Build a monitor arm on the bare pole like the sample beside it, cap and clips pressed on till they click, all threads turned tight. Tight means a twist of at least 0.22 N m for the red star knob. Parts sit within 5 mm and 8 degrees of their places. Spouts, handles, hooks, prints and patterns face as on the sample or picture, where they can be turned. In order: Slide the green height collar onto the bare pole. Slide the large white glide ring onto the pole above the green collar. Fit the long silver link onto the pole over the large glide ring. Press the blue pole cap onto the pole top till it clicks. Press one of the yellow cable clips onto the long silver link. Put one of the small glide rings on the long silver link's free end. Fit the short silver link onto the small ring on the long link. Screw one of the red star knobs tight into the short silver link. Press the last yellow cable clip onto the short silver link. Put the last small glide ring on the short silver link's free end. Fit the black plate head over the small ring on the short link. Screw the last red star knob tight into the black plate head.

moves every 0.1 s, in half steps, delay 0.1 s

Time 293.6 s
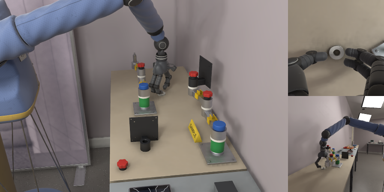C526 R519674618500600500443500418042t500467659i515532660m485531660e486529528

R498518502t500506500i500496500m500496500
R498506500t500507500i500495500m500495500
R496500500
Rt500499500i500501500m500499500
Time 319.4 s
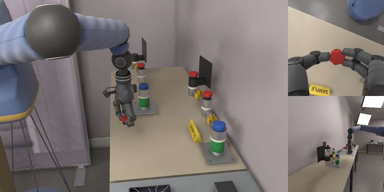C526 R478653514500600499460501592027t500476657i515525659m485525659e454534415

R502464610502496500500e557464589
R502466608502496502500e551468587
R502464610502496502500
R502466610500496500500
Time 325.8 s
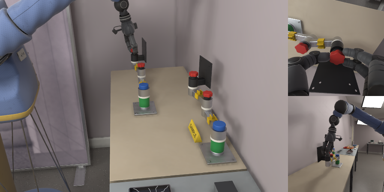C526 R483626645521598500487502599029t500475656i515525660m485527660e468501544

R496498502514564500500t500496502i500503500m500502500
R498498502498488500500t500495502m500502499
R498496500484426500500e486480504
R500496500480402500500
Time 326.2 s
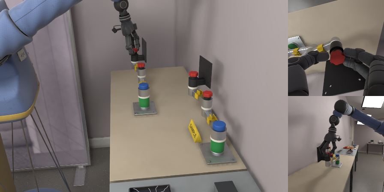C526 R483626645521598500500500600036t500470658i515528660m485530660e469503543

R500496504478398500500t500503501i500497500m500496500e476468510
R500498504478398498500t500505499i500498499m500497499
R500498504480404498500t500509497i500494498m500494498
R498498502492466500500t500499500i500500501m500500501e494492504
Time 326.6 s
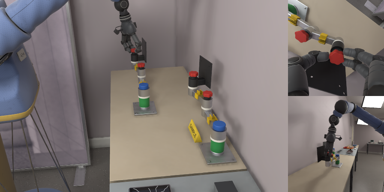C526 R484626646521598500433514573031t500473658i515526659m485527659e464496545

R496498500510542502500t500503499i500497500m500497500
R496498500520588500500t500507497i500494498m500494498e526532490
R496500500520602500500t500510496i500493497m500492497
R494498500520602500500t500504499i500497499m500496499e524536494
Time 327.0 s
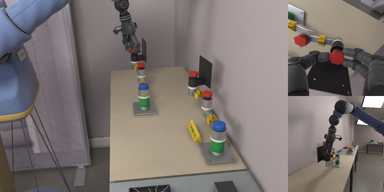C526 R483626645521598500475505597029t500475657i515525660m485527660e468500544

R494498502522602500500t500498501i500501500m500500501
R494498500516576500500t500496501i500502500m500502500
R498498500500504500500t500495502i500503500m500503499e504504500
R500498502486436500500t500496501e486478506
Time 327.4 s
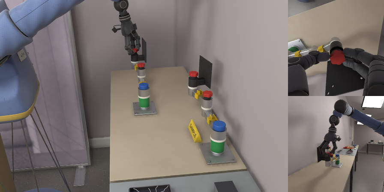C526 R483626645521598500519496598034t500472658i515527660m485530661e471505543

R498496502480404498500
R498498502480398498500t500503500i500497500m500497500e478470508
R500498502478398500500t500504499i500498499m500498499
R500498504478400500500t500502500i500498500m500498500e474470514
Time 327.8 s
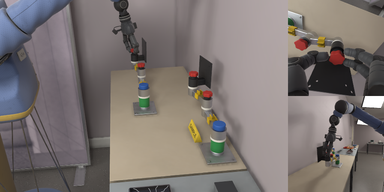C526 R483626645521598500450511586033t500472658i515527660m485529660e465498545

R500498504490450500500t500501499i500498499m500498499
R498496502506528500500t500506497i500495498m500495498
R496498500518582500500t500511495i500491497m500491497e526532490
R496500500522600500500t500511495i500492497m500491497
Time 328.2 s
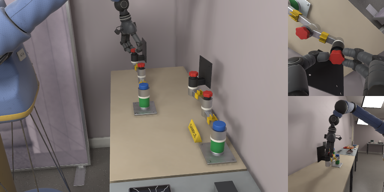C526 R483626646521598500454509588030t500474657i515525659m485527659e466498544

R494498500522602500500t500506498i500495498m500495498e526536492
R494498500520602502500t500500501i500499499m500499499
R494498500518588500500t500497502i500501500m500501500
R496498502504520500500t500495501i500502499m500502499e506510498
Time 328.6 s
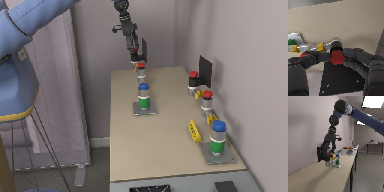C526 R483626645520598500516497599030t500475657i515526660m485529660e470504543

R500496500490446500500
R500496500480406498500i500502500e480470506
R500496500478398498500t500501501i500500501m500500501
R498498504478398500500t500503501i500501501m500496501e476470512
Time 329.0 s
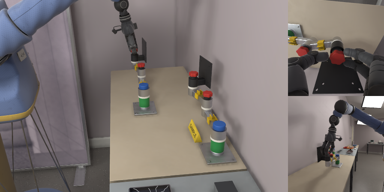C526 R483626645521598500470507595036t500471657i515528659m485530659e467500544

R500498504480400500500
R500498502488436500500t500501500i500499500m500499500
R498498502502512500500t500504498i500496498m500498498e504506500
R496500500516574500500t500508496i500492497m500495497
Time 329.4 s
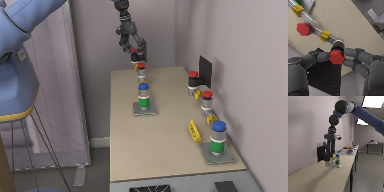C526 R484626646521598500437513577032t500473658i515527660m485528660e464497545

R494498500520598500500t500510496i500491497m500493497e528536492
R494498500522602500500t500507497i500495498m500495498
R494498502522602500500t500501500i500499500m500499500e524534494
R494498502520596500500t500497501i500501500m500501500
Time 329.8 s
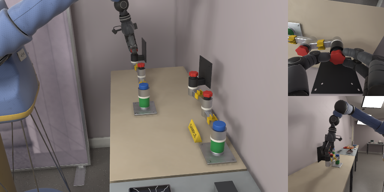C526 R483626645521598500504499600029t500475656i515526659m485528660e470504543

R496498502506534500500t500495502i500502500m500502500
R498498502492458500500i500502499e494490504
R500496502482412500500
R500496502478400498500
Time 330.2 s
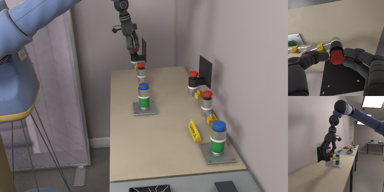C526 R483626645521598500492501600035t500471658i515528659m485530660e469502543

R500498502478398500500t500502500i500500501m500499500e476472512
R500498502478398500500t500506499i500497500m500496499
R500496502484422500500t500502500i500497501m500496500
R498498502500496500500t500504499i500497500m500497499e500500500
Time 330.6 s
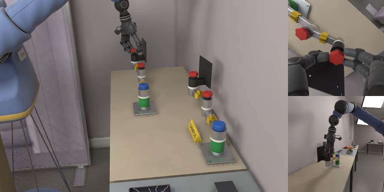C526 R483626645521598500431515571032t500473658i515526659m485528660e464496545

R496498502514564500500t500509496i500495498m500494497e518522494
R496498500520594500500t500511495i500494497m500492496
R494498500522600500500t500508496i500496497m500494497e528538490
R494498502522602500500t500502499i500498499m500497499
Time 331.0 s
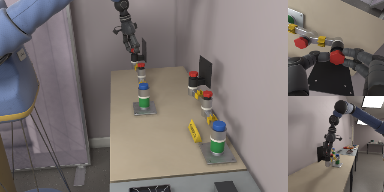C526 R483626645521598501480504598029t500475657i515525659m485528660e468501543

R494498502520600500500t500497501i500501500m500500501e524536496
R494498502516574500500t500496502i500502501m500501500
R496498502508534500500t500495502i500503500m500502499
R498496500502508500500t500497501
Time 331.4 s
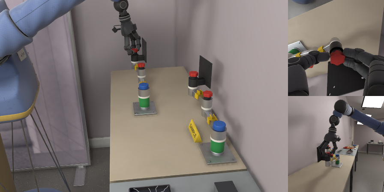C526 R483626646521598501531493595035t500472658i515527660m485531661e472506542

hold
hold
hold
R496500502
R496500500
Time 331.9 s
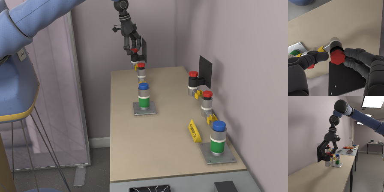C526 R483626645521598500531493595037t500470658i515529659m485531660e472506542

hold
hold
R498498502498494500500m500499500
R498498500492460500500
R500498500484424500500e484478506
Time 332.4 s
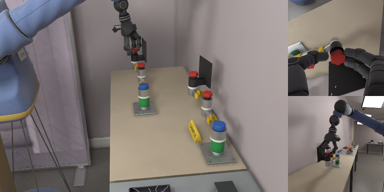C526 R483626645521598500527494596038t500470658i515529659m485531660e471506542

R500498500480406498500
R500496502480402498500i500500501m500499500e476468512
R498496502478400500500t500503500i500496501m500495500
R500496502478400500500
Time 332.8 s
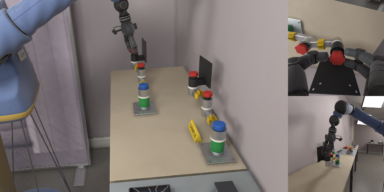C526 R483626645521598500461508592037t500470658i515529660m485530660e466498544

R500498502488438500500t500503499i500497499m500497499
R500498500504514500500t500508497i500495497m500494497e504506498
R498500498516576500500t500509496i500494497m500494497
R496498500520598500500t500507497
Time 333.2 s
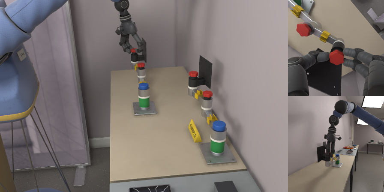C526 R483626645521598500443512582030t500474657i515526659m485527660e466499544

R496498500522602500500t500504498i500496498m500495498e528536490
R494498500522602500500t500501500i500498499m500498499
R494496500520596500500t500498502i500501500m500500499
R496498500508534500500t500496501i500502499m500501499e510516498
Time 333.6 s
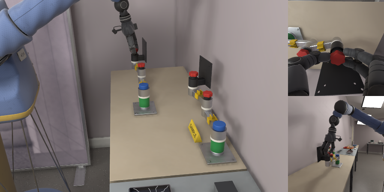C526 R483626645521598500504499600029t500476656i515526660m485529660e470504543

R500496500492458500500t500496501i500502500m500501499
R500496500482410500500i500501500e480472506
R498496502478398498500
R498496504478398498500t500501501m500499500
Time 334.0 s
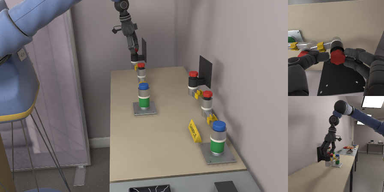C526 R483626645520598500483503598036t500472657i515529660m485531660e468501543

R500498504478400500500t500506499i500496499m500495499e476470512
R502498502484424500500t500512496i500491497m500490497
R498498502500496500500t500515493i500488495m500488495
R494498500514564500500t500512494i500491496m500491496e522526490
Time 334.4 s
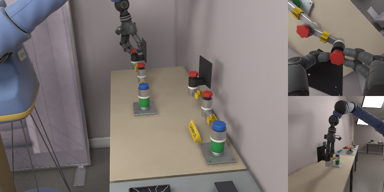C526 R484626645521598500431515571029t500475658i515526659m485528659e465497545

R494498500522596500500t500511495i500492497m500491497
R494498500522604500500t500508497i500494498m500493498e528536490
R494498502522604500500t500503499i500497499m500497499
R494498502520600500500t500499501i500500499m500499499e524536494
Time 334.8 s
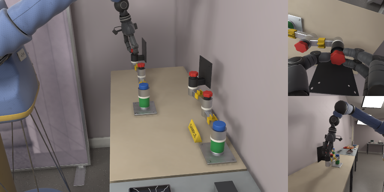C526 R483626645521598500491502600028t500477656i515527660m485529660e470504543

R496498502510550500500t500497501i500501499m500500498
R500498502494472500500t500496501i500501499m500501498
R500496502484418500500e484476504
R498496502480400500500
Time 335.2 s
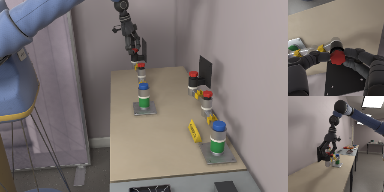C526 R483627645521598500513497599032t500474657i515528659m485530659e471505543

R500496502480398498500t500500502i500500501m500500501e476468510
R500498502478398498500t500506499i500496499m500495499
R500496502482412500500t500511496i500491497m500491497
R498498502496480500500t500514494i500488496m500488496e498500502
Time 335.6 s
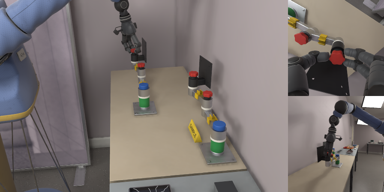C526 R483626645521598500444512582033t500474658i515528660m485530659e465498545

R496498502512556500500t500512495i500492497m500491497
R494498502520594500500e526534492
R496498502522602500500t500509496i500495498m500492497
R494498502522604500500t500504499i500497499m500496499e526536492
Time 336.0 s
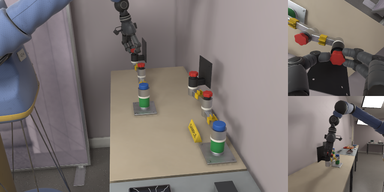C526 R483626645521598501468506595028t500476657i515525659m485529660e469502543

R494498502522604502500t500499501i500499500m500499499
R496498502514564500500t500497501i500500499m500500498
R498498500498488500500t500496501i500502499m500501498e498498502
R500496500484426500500
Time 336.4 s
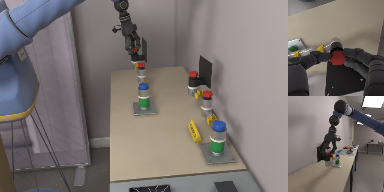C526 R483627645521598500522495597031t500475657i515526659m485531660e471505542

R498496502480402500500
R500498502480398498500t500500501i500498501m500497501e478470510
R500498502478398498500m500496501
R500496504480404500500t500500501
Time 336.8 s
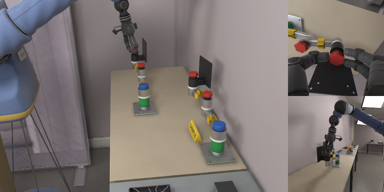C526 R483626645521598500455509589033t500473658i515527659m485530659e466498544

R498498502492466500500i500500501m500500501e494494504
R498498500510542500500t500505498i500497499m500498499
R496498500520588500500t500509496i500494497m500494497e526532490
R496498500522600500500t500509496i500493497m500493497
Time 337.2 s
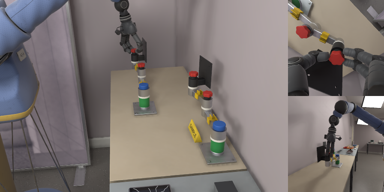C526 R483626645521598501449510585031t500474658i515525660m485529660e467500543

R494498500520602500500t500504499i500497499m500497499e524536494
R494498500520602502500t500498501i500500501m500500501
R494498500516578500500t500496501i500502500m500502500e518528496
R498498500502504500500t500494501i500503499m500502499
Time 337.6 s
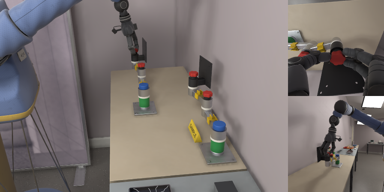C526 R483627645520598500519496598031t500475657i515526661m485530661e472506542

R500498500486434500500m500502499e488480504
R500496502480404498500i500501500
R498496502480398498500t500502501m500499500e476468512
R498498504478398500500t500505499i500497499m500497499
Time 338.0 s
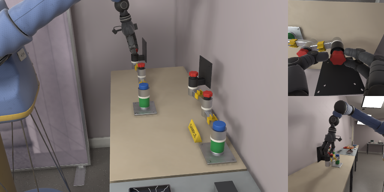C526 R483626645521598500476505597038t500470658i515529660m485532660e468501543

R500498502478400500500t500511496i500492497m500492497
R500498502490450500500t500501500i500497500m500495500
R498496502508528500500t500499500m500500501e508510496
R496496502518584500500t500504498i500498499m500496499
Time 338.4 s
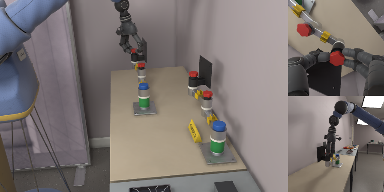C526 R484626645520598501433514573031t500473658i515525659m485529660e466498544

R496498500520602500500t500510495i500493497m500491496e526536494
R496500500520602500500t500507497i500495498m500494497
R494498500522600500500t500499501i500500501m500499500e524536494
R494498500520588500500t500496502i500502501m500501501
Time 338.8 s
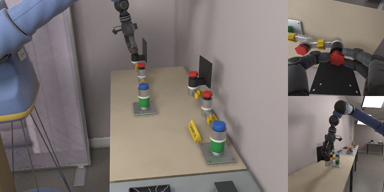C526 R483627645521598500498500600028t500476656i515524659m485529660e471505543

R496498500504520500500t500494502i500503500m500502500
R500498500488446500500e490486506
R500498500480406500500
R498496502478398500500t500501500m500498499e478470508
